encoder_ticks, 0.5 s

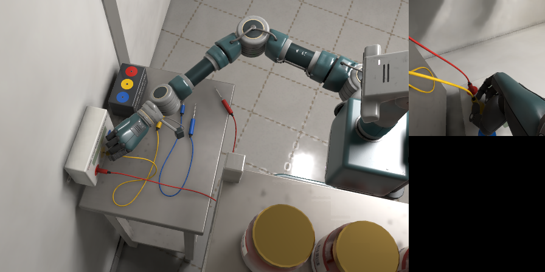R joints 90 20 -100 73 -155 -4 -147, 715 151 100, 67 43 -60, 0 82 58, 2, tips 18 34 107, 18 57 108, 7 45 62, -10 43 56, -22 42 51. Torso joints 600. Base. Camera 392 529 1211, 6 -41 -91, -98 -22 3
3072,2275,914,2883,285,1999,377,2,18,34,107,18,57,108,7,45,62,-10,43,56,-22,42,51,600,0,0,2048

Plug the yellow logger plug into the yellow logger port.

3077,2269,906,2866,288,1989,382,0,19,45,102,20,46,103,7,45,62,-10,43,56,-22,42,51,600,0,0,2048
